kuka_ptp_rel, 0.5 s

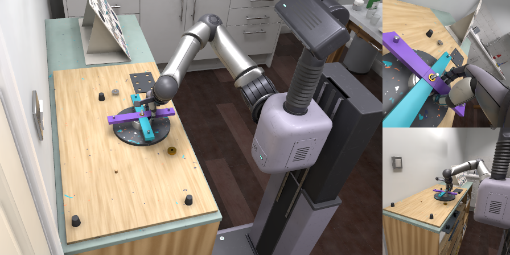R joints 148 60 34 127 -95 -102 143, 390 -290 68, 4 0 -100, -1 -100 0, 36, tips 13 15 105, 21 63 106, 5 63 105, -8 36 48. Torso joints 719. Base. Camera 620 656 898, -28 -69 -67, -95 30 9

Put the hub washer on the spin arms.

PTP_REL {A1 1.88, A2 -0.02, A3 0.58, A4 -0.39, A5 1.47, A6 -1.33, A7 -1.31}
GRIP(40.3)
SET_middle({middle_x 0.0, middle_y -1.5, middle_z 0.0})
SET_ring({ring_x 0.1, ring_y -1.5, ring_z 4.6})
